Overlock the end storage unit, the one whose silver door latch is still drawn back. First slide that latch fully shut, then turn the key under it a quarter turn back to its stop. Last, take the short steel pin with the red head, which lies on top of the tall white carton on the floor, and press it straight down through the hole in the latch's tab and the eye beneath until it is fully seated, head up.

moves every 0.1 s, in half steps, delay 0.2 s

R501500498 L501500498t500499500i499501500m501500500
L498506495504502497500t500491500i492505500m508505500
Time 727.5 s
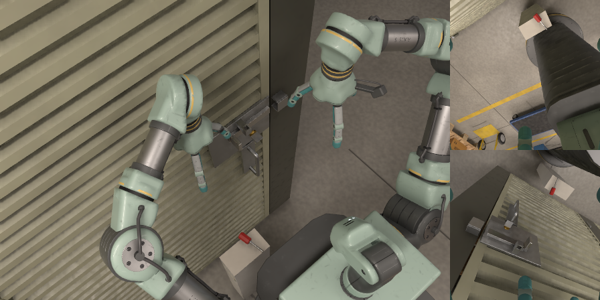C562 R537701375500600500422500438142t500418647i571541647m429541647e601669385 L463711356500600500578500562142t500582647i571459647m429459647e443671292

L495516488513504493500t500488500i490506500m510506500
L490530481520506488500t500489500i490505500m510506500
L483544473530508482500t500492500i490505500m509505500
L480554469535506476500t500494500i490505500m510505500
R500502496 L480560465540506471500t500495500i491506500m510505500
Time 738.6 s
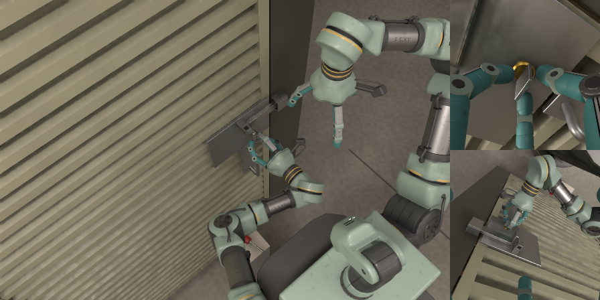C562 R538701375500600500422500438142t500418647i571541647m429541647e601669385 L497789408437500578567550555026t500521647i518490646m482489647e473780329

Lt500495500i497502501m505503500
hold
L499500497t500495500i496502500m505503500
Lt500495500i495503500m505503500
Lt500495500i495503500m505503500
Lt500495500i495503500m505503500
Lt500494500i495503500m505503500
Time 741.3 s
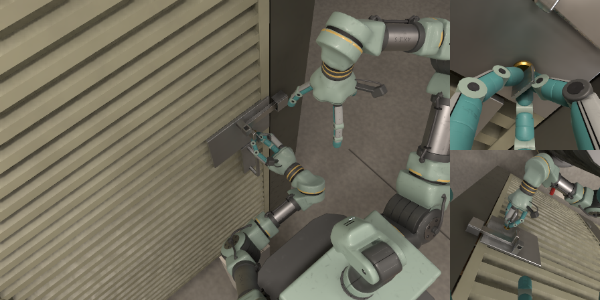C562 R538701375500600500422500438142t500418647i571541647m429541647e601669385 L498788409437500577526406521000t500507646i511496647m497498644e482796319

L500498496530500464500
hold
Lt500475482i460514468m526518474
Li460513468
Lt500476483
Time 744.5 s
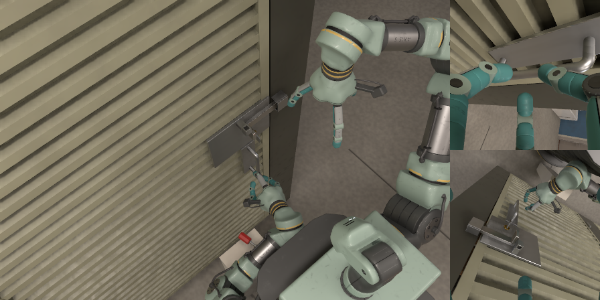C562 R537701375500600500422500438142t500418647i571541647m429541647e601669385 L496822385464546581474412539030t500523646i520489647m480489647e469811291

L466578444457510479500
L471570444457508479500
L475564444454506480500
L477556445453504482500
L482548445452504484500
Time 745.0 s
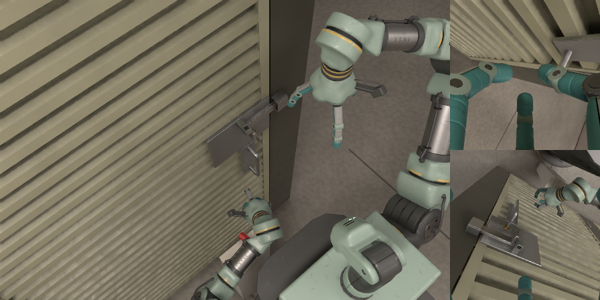C562 R537701375500600500422500438142t500418647i571541647m429541647e601669385 L489840373480573566466432565030t500523646i520489647m480489647e457809283

L485542447453502486500
L489538449453502486500
L492534451452500488500
L495528454451498490500
L497524458455498492500
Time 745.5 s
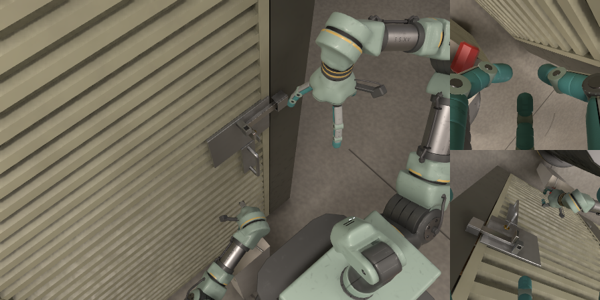C562 R537701375500600500422500438142t500418647i571541647m429541647e601669385 L485850362489592539461460583030t500523646i520489647m480489647e452807282

L498518465460498495500
L502514471468500497500
L500508482
hold
hold
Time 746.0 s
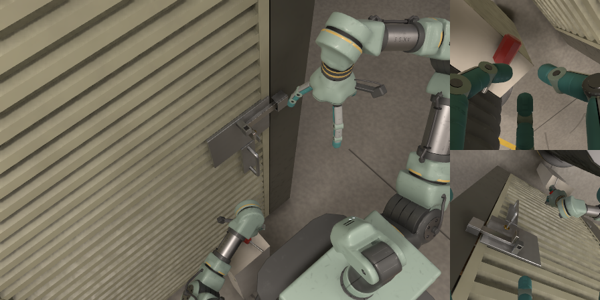C562 R537701375500600500422500438142t500418647i571541647m429541647e601669385 L485854354494599512459487590030t500523646i520489647m480489647e452804287

hold
L501500498
hold
Lt500492500i511493500m506504500
hold
Li511493500
Li512493500
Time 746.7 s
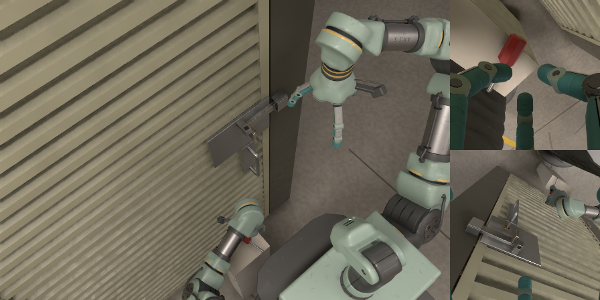C562 R537701375500600500422500438142t500418647i571541647m429541647e601669385 L485855353494599509459489591030t500523646i520488647m480489647e452804289

Li510494500
hold
hold
hold
hold
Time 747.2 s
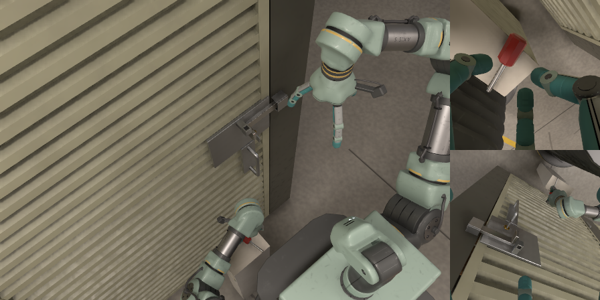C562 R537701375500600500422500438142t500418647i571541647m429541647e601669385 L485855353494599509459489591035t500515646i539477647m486492647e452804289

Li501500500
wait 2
L501518498500502500500
L501538498500504500500
L501560498498506499500
L500570500501508498500
L498570504501506498500e523520487
L496562503
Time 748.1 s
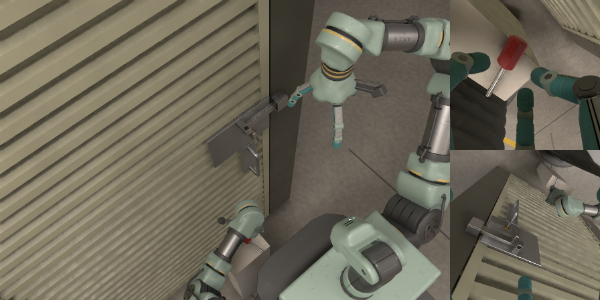C562 R537701375500600500422500438142t500418647i571541647m429541647e601669385 L485859353494599509461490592036t500515646i540477647m486492647e453805288

L498554504
L499546502
L500532500
hold
hold
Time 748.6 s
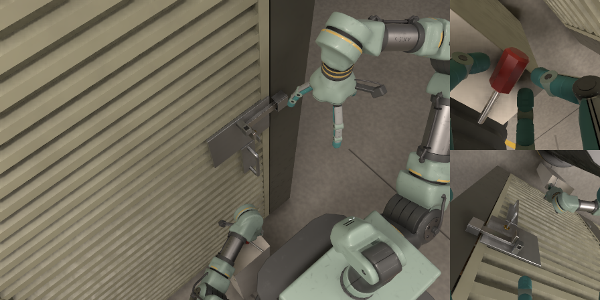C562 R537701375500600500422500438142t500418647i571541647m429541647e601669385 L485872354495599509463490592036t500515646i540477647m486493647e457808286

hold
hold
Lt500496500i496502500m505502500
hold
Lt500495500i496502500m505503500
Lt500495500i496502500m505503500
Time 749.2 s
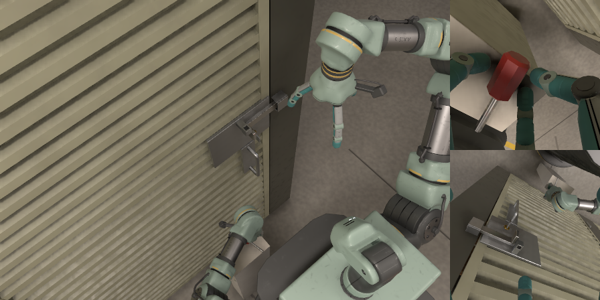C562 R537701375500600500422500438142t500418647i571541647m429541647e601669385 L485874354495599509463490592032t500513646i539478647m488493647e458808286

Lt500495500i496503500m503502500
Lt500495500i496503500m500500499
Lt500496500i496503500
Li495502500
Li495502500
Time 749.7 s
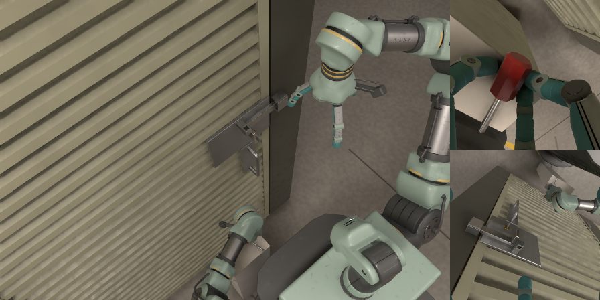C562 R537701375500600500422500438142t500418647i571541647m429541647e601669385 L485874354495599509463490592020t500507647i533481647m492495647e458808286

Lt500497498i497502499m503503498
Lt500493496i494504498m508505496
Lt500490494i490507496m511507493
Lt500491495i489507496
Lm510507494
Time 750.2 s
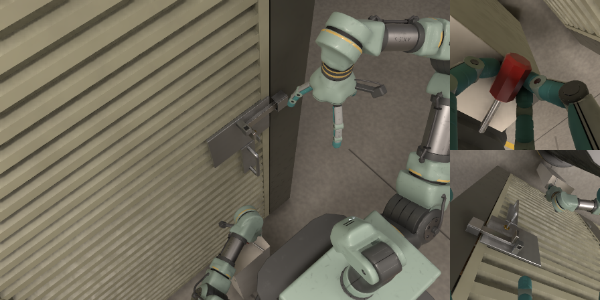C562 R537701375500600500422500438142t500418647i571541647m429541647e601669385 L484874354495599509463490592017t500505647i531482647m492495646e458808286

hold
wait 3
L501476498t500485491i481512492m517511487
L500450500502502501500t500477484i469518485m527517477
L505416507512506504500t500474481i466520481m530519472
L515392515523510508500i466520481
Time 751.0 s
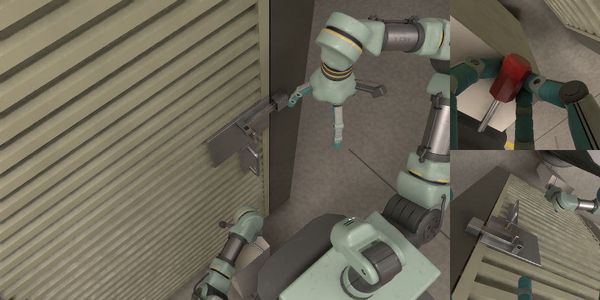C562 R537701375500600500422500438142t500418647i571541647m429541647e601669385 L485873354495599509463490592015t500504646i530483646m494495646e458808286

L528376524530516511500
L535372532534518513500e492488519
L539370541535520514500e501486532
L542372545535522514500e506484540
L540370548535522514500e506478548
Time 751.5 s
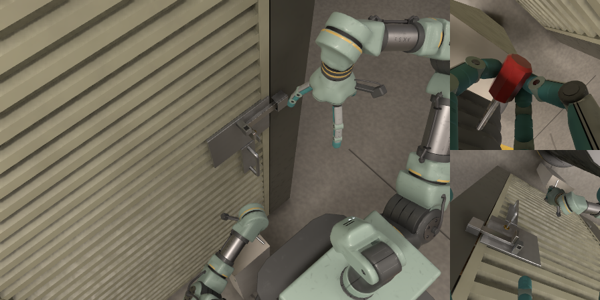C562 R537701375500600500422500438142t500418647i571541647m429541647e601669385 L488852358491597524471475592013t500503645i530483646m495495645e453805287

L541372547535522516500e510474555
L538372547534522518500e508470561
L537372545534522518500e512468563
L536370544534522518500e511462565
L532368542533522520500e511458565
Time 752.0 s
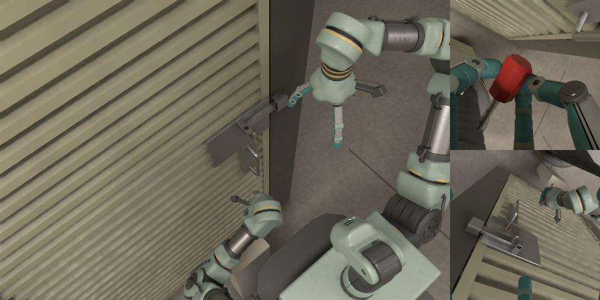C562 R537701375500600500422500438142t500418647i571541647m429541647e601669385 L496826369487587548489450586013t500503645i530483646m495495645e455801297

L529366540532522521500e510452566
L527366539532522521500e508446565
L523366537531520523500e507442565
L520366535531518523500e503436563
L514364533533516524500e500432559
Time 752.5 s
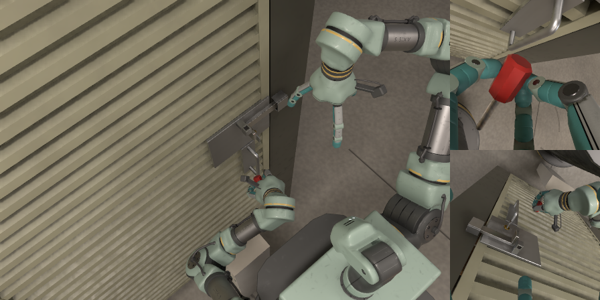C562 R537701375500600500422500438142t500418647i571541647m429541647e601669385 L502799378485572568509432573013t500503645i530483646m495495645e457793310

L511362531533516524500e496428554
L507362529533514527500e495424552
L501362528535512528500e489418546
L495362527537508529500
L489364526537504529500
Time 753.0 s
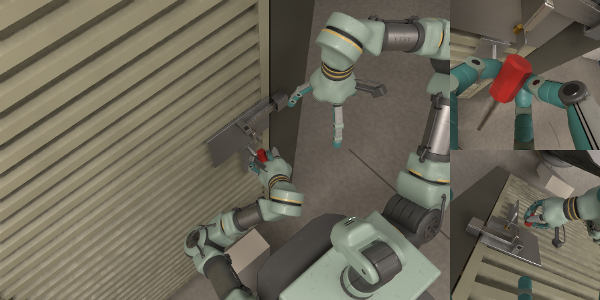C562 R537701375500600500422500438142t500418647i571541647m429541647e601669385 L505771386484552584530421554013t500503645i529483646m495495645e458779322

L482370525540500528500
L476380524541494526500
L472398524542488524500
L466418525542482520500
L465444527541478513500
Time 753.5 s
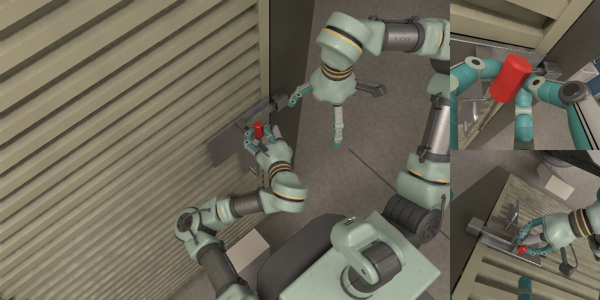C562 R537701375500600500422500438142t500418647i571541647m429541647e601669385 L502744393479525594546418533013t500503645i529483646m495495645e454761328

L467466528539476507500
L474488524532478503500
L481498519525480500500
L489502512516488499500
L494502503
